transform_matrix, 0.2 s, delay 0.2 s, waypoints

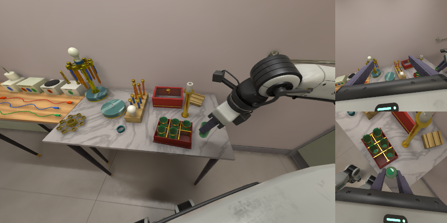R 349 -247 124, 28 11 -95, 36 -93 0, 39. L 391 246 480, 81 -53 -25, -55 -83 -1, 128. Base. Head -17 46. Camera 147 -24 477, 67 -21 -72, -30 -96 0
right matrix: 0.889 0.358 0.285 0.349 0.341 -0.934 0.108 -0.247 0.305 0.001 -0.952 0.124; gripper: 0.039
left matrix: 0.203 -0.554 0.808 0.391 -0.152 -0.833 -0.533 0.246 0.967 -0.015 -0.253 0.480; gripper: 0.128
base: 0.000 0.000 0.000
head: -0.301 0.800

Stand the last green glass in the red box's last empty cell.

right matrix: 0.909 0.288 0.301 0.373 0.273 -0.958 0.092 -0.183 0.315 -0.001 -0.949 0.118; gripper: 0.032
left matrix: 0.203 -0.555 0.807 0.391 -0.152 -0.832 -0.534 0.247 0.967 -0.014 -0.253 0.480
head: -0.290 0.797
